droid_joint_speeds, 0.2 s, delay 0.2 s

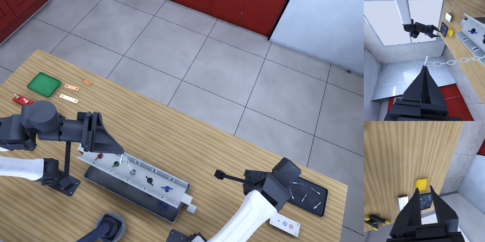R joints -22 -13 105 67 85 50, 327 -358 981, 38 -7 -92, 88 32 34, 27. L joints 54 -37 113 24 80 72, 186 6 1178, 43 -89 -18, 17 27 -95, 3. Camera 54 -198 1788, 42 14 -90, 42 -90 6

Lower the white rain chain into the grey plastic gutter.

[0.00, 0.00, 0.00, 0.00, 0.00, 0.00, 0.63, 0.21, 0.30, 0.13, 0.33, 0.33, 0.02, 1.00]
